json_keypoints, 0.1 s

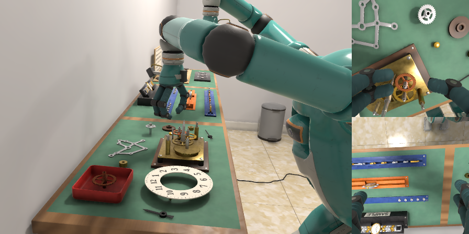R 416 -337 213, 0 0 -100, 0 100 0, 126, tips 0 -75 146, 12 74 147, -12 74 147. L 509 26 86, -3 -1 -100, -50 -86 2, 44, tips 0 32 130, 12 -30 131, -12 -30 131. Base. Camera 446 903 355, 6 -95 -30, -100 -8 5
{"right": {"points": [416.0, -337.4, 332.8, 416.0, -410.5, 212.8, 416.1, -264.4, 212.8], "thumb": [0.0, -74.9, 145.6], "index": [11.5, 73.6, 146.7], "middle": [-11.5, 73.6, 146.7]}, "left": {"points": [513.4, 26.6, 205.8, 493.3, -2.2, 86.6, 525.6, 53.4, 85.1], "thumb": [0.0, 31.6, 129.8], "index": [11.5, -29.7, 130.5], "middle": [-11.5, -29.8, 130.9]}, "base": [0.0, 0.0, 0.000]}

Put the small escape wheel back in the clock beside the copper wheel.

{"right": {"points": [416.2, -337.9, 332.4, 416.2, -410.8, 212.4, 416.2, -264.7, 212.5]}, "left": {"points": [548.1, -10.2, 191.9, 538.8, -43.1, 72.4, 554.5, 19.6, 71.4], "thumb": [0.0, 31.9, 129.9], "index": [11.5, -29.8, 130.4], "middle": [-11.5, -30.5, 130.8]}, "base": [-0.1, -0.1, 0.000]}
